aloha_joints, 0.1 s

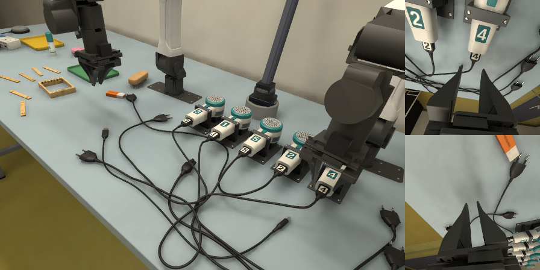R joints -9 -1 110 72 85 -89, 313 -371 950, 0 9 -100, -98 18 1, 18. L joints 10 -7 119 55 89 4, 302 252 931, 21 -6 -98, 11 99 -4, 36. Camera 755 257 1269, -71 -44 -55, -56 83 6
[0.169, -0.122, 2.084, 0.963, 1.547, 0.069, 0.48, -0.162, -0.024, 1.920, 1.257, 1.486, -1.550, 0.24]

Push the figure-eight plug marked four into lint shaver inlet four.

[0.164, -0.099, 1.972, 1.054, 1.547, 0.066, 0.48, -0.162, -0.024, 1.920, 1.257, 1.486, -1.550, 0.24]
